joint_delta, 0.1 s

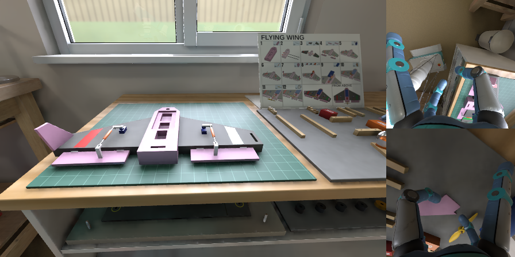R joints 52 89 -119 32 -21 65 -24, 241 -829 22, 0 1 -100, -76 65 0, 48, tips 0 -31 111, 95 0 110, 0 31 111, -95 0 110. L joints 129 67 -125 118 -62 61 88, 404 254 196, 1 0 -100, 84 54 1, 27, tips 0 20 123, 96 0 108, 0 -20 124, -93 0 111. Torso joints 410. Base. Head -26 28. Camera 159 -41 231, 79 -40 -46, -45 -90 0

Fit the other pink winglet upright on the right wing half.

R473482510479519498493500t500500500i502500499m500500500r498500499 L500500500500500500500499t500500500i500500500m500500500r497500497 B500500500
